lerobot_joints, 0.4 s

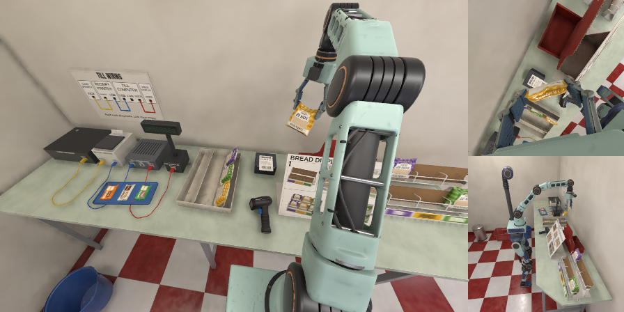R joints 8 37 -1 48 0 94 37, 621 -83 416, 3 -1 -100, -71 -70 -2, 88. Torso joints 436. Base. Camera 2 145 726, 71 8 -70, 12 -99 0
{"j1.pos": 7.5, "j2.pos": 36.8, "j3.pos": -0.9, "j4.pos": 47.8, "j5.pos": 0.4, "j6.pos": 93.6, "j7.pos": 37.0, "grip.pos": 64, "t1.pos": 436.4, "forward.pos": 0.0, "left.pos": 0.0, "turn_left.pos": 0.0}

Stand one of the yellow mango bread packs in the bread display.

{"j1.pos": 7.5, "j2.pos": 36.7, "j3.pos": -0.9, "j4.pos": 47.8, "j5.pos": 0.4, "j6.pos": 93.7, "j7.pos": 37.0, "grip.pos": 63, "t1.pos": 436.4, "forward.pos": -2.0, "left.pos": -64.4, "turn_left.pos": 0.0}
